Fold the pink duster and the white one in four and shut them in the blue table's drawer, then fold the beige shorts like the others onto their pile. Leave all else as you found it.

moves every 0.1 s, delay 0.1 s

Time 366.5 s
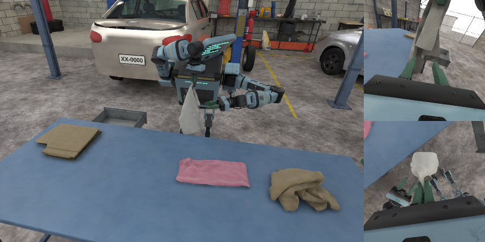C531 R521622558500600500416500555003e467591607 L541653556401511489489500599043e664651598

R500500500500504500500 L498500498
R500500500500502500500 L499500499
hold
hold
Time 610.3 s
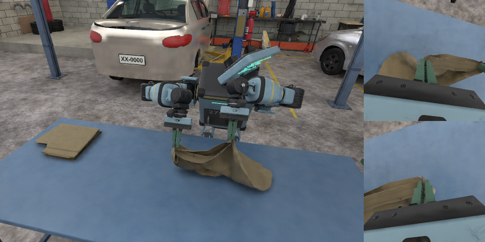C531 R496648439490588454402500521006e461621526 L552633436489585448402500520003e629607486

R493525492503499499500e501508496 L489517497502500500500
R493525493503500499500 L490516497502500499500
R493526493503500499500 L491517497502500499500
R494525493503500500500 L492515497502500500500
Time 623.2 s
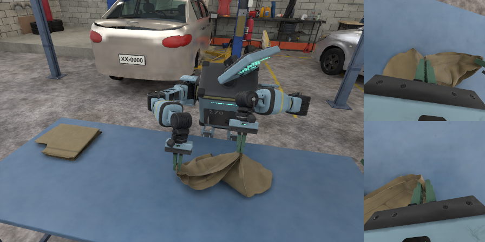C531 R500667431493594467402500520008e470629517 L564642431490588454402500520003e638613483

R509471511496500501500 L519488504498500500500e519493503
R509473511496500501500 L518488505e518495503
R509475512496500501500 L516489505499500500500e516496503
R509475513497500501500 L515489506499500501500e516494504
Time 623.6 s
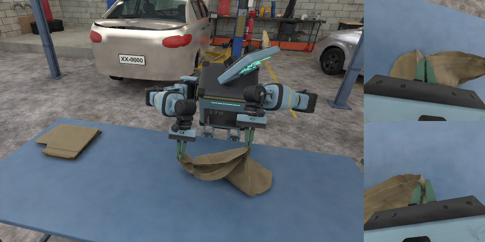C531 R503655436492592460402500520008e467623520 L572637433490587452402500521003e646611485

R508476515497500501500 L513491507
R508477515 L513491508499499500500
R509479516498500500500 L512491509
R509479518497500500500 L512491510499500500500
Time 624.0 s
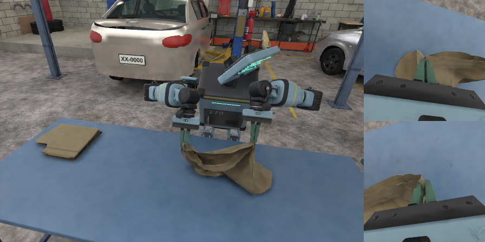C531 R507644443491590457402500520008e465618524 L577633437490586450402500520003e653609487

R509479520497500501500 L512492511
R509479521498500501500 L512492512
R510480522498500501500 L512492514
R510481523498500501500 L511492514499500500500
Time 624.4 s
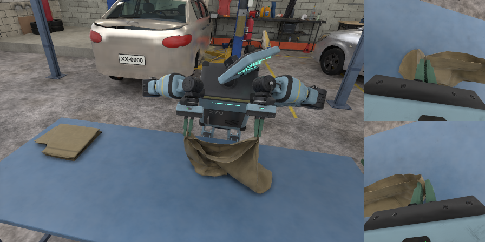C531 R511634453490587452402500520008e462613528 L583629443489586450402500521003e659607489

R510483524498500500500e496487511 L510493515
R509484523498500500500 L509493515
R507487521498500501500 L507494514500499500500
R506490517 L505496512
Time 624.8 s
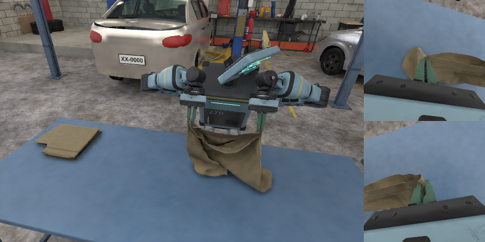C531 R514628463490585449402500520008e460608532 L586626449489585449402500520003e663606491

R505493512 L504498508
R503496507500500500500 L503498505
R501498503 L501499502
R500499501 L500500500499500500500
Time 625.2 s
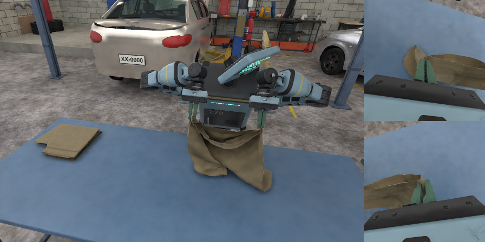C531 R515626467489585448402500520008e460607534 L587625452489585449402500520003e665606492

hold
L500500500500500500500
hold
hold
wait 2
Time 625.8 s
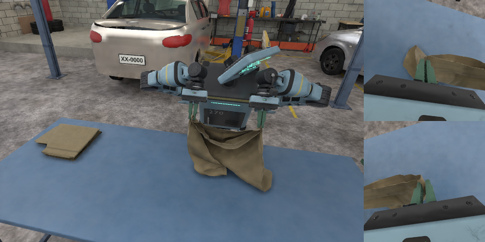C531 R515626467489585448402500520008e460607534 L587625452489585448402500520003e665606492

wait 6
B499500500
B493500500
B484500500
B474500500
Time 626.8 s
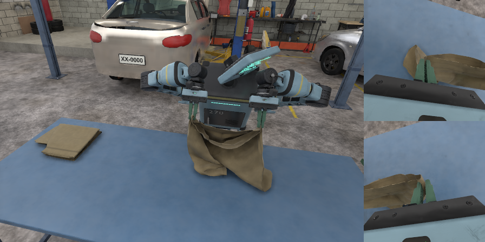C531 R515626468490585449402500520008e460607535 L587626453489585449402500520003e665606493

B464500500
B455499500
B448499499
B442499499
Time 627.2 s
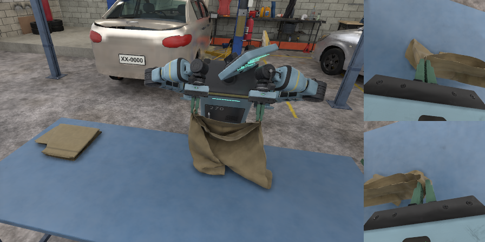C531 R519626485489585449402500520008e463607549 L591626470489585448402500520003e668606507

B437499499
B434499500
B433499500
B432499500
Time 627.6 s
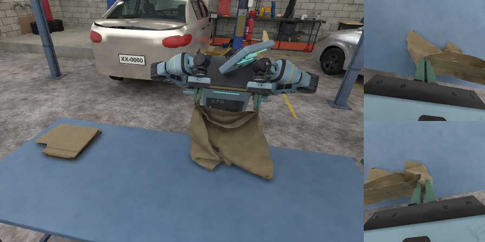C531 R524625512489585448402500520008e468607575 L596625497489585448402500521003e673606533

B433499499
B436499499
B441499499
B447500500
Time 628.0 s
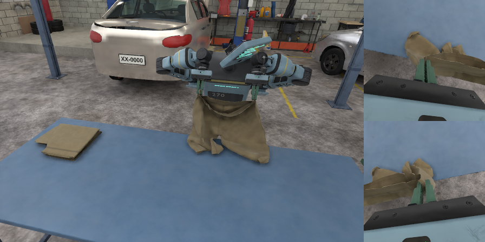C531 R530625544489585448402500520008e475607610 L602625529489585448402500521003e679606568

B453500500
B461499500
B470499500
B480500500
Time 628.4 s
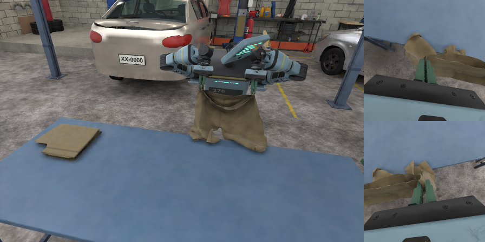C531 R533625561489585448402500520008e478607628 L605625546489585448402500521003e683606585

B490500500
hold
hold
hold
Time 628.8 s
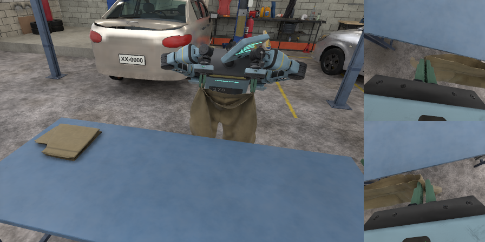C531 R533626563489585448402500520008e479607630 L606626548489585448402500521003e683606587

hold
hold
R500500500 L500500500
hold
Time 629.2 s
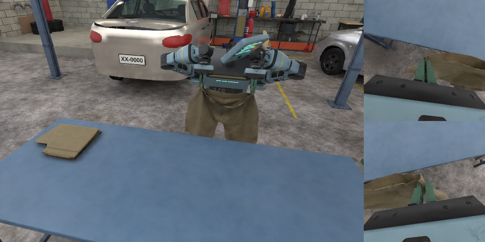C531 R533626563489585448402500520008e479607630 L606626548489585448402500521003e683606587

hold
hold
hold
B504500500
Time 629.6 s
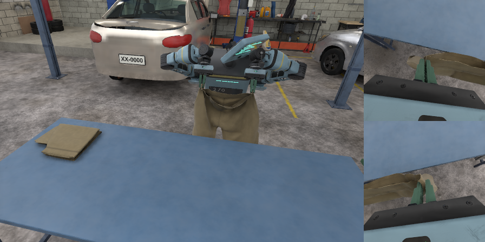C531 R533626563489585448402500520008e479607630 L606626548489585448402500521003e683606587

B512500500
B522500501
B531500501
B541501501
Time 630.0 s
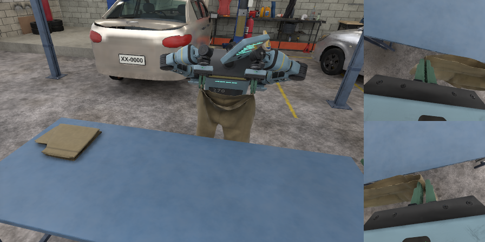C531 R532625557489585448402500520008e478607625 L604625542489585448402500521003e682606583

B549501501
B556501501
B560501501
B565501501
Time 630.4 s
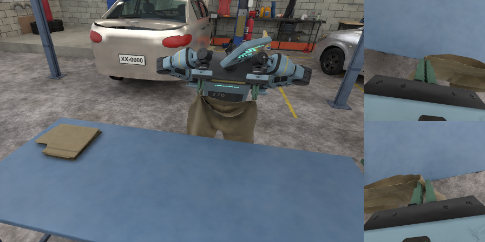C531 R529626535489585448402500520008e474607605 L601626520489585448402500520003e679606563

B568501502
B568501502
B568501502
B565500501
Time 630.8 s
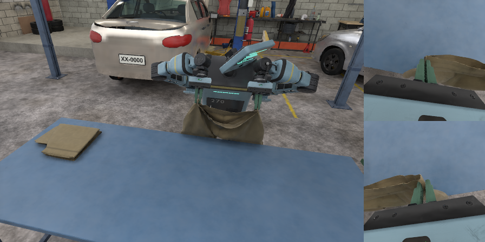C531 R524626506490585448402500519008e469607576 L596626491489585448402500520003e674606535

B561500501
B555501501
B549501502
B542501501
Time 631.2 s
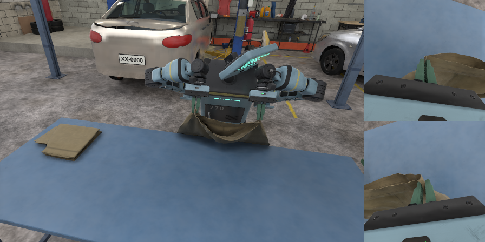C531 R519626477490585449402500519008e463607544 L591626463490585448402500519003e668606504

B533500501
B523500500
B513500500
hold
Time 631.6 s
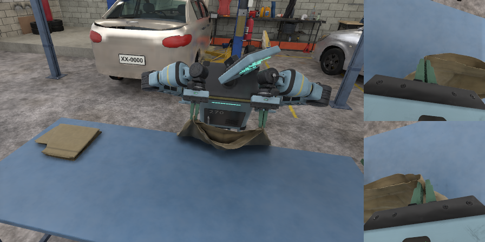C531 R517626467490585449402500519008e461607534 L589626453490585448402500519003e666606495

hold
hold
hold
hold
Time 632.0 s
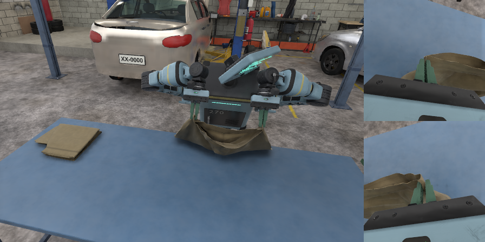C531 R517626467490585448402500519008e461607533 L589625453490585448402500519003e666606494

hold
hold
hold
R500500500
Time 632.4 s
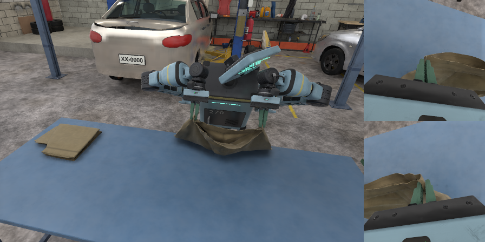C531 R517626467490585448402500519008e461607533 L589626453490585448402500519003e666606494

hold
hold
hold
hold
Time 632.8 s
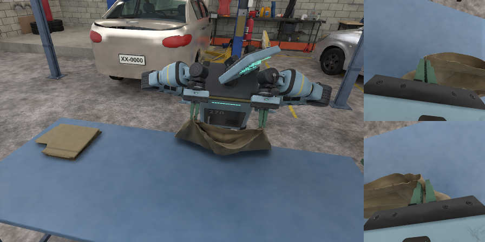C531 R517626467490585448402500519008e461607533 L589626453490585448402500519003e666606494

hold
hold
hold
hold
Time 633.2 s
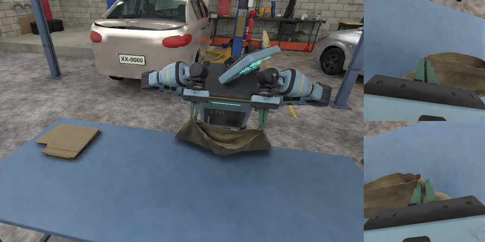C531 R517626467490585448402500519008e461607533 L589626453490585448402500519003e666606494

hold
hold
hold
hold
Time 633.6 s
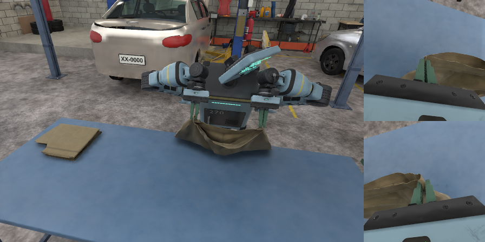C531 R517626467490585448402500519008e461607533 L589626453490585448402500519003e666606494

hold
hold
hold
hold
